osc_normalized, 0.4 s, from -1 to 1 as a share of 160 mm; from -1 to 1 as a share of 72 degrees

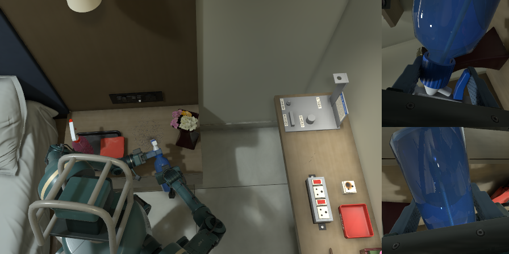R 379 152 445, 15 49 -86, -90 43 9, 70. L 429 229 492, 89 -46 -1, 22 43 -87, 64. Base. Camera 57 -359 2110, 31 31 -90, 65 -76 -3

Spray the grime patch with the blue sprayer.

[0.000, 0.000, 0.000, 0.000, 0.000, 0.000, -0.15, 0.010, 0.029, -0.051, 0.003, 0.001, -0.001, -0.66, 0.000, 0.000, 0.000]
